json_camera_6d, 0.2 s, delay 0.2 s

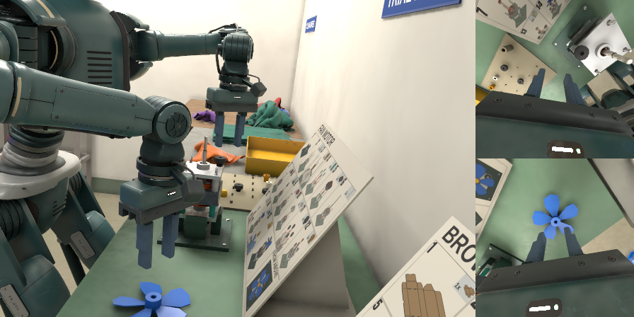R -124 146 642, -10 96 28, -60 17 -78, 36. L -22 -40 978, -10 96 26, -89 3 -45, 38. Base. Camera 421, 11 -96 -27
{"right": {"position": [-0.124, 0.146, 0.642], "rotation": [0.793, 0.242, -0.559, -0.602, 0.165, -0.781], "gripper": 0.036}, "left": {"position": [-0.022, -0.040, 0.978], "rotation": [0.437, 0.278, -0.856, -0.894, 0.027, -0.448], "gripper": 0.038}, "base": [0.000, 0.000, 0.000]}

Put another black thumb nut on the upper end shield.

{"right": {"position": [-0.124, 0.145, 0.642], "rotation": [0.793, 0.242, -0.560, -0.602, 0.165, -0.781], "gripper": 0.036}, "left": {"position": [-0.003, -0.042, 1.068], "rotation": [0.683, 0.257, -0.684, -0.724, 0.111, -0.681], "gripper": 0.038}, "base": [0.000, 0.000, 0.000]}
